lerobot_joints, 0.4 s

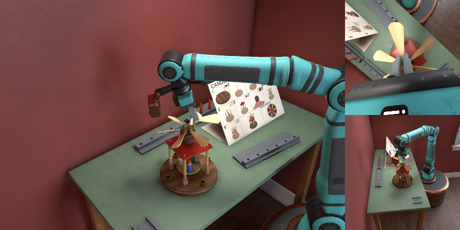R joints -38 2 87 -5 111 -14, 501 318 294, -22 -27 -94, -77 64 -1, 8. Camera -178 1022 961, 63 -55 -56, -68 -74 -4
{"j1.pos": -37.8, "j2.pos": 2.2, "j3.pos": 86.8, "j4.pos": -5.0, "j5.pos": 110.8, "j6.pos": -13.5, "grip.pos": 7}

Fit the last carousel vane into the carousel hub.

{"j1.pos": -37.9, "j2.pos": 2.7, "j3.pos": 88.0, "j4.pos": -4.9, "j5.pos": 109.0, "j6.pos": -13.9, "grip.pos": 0}
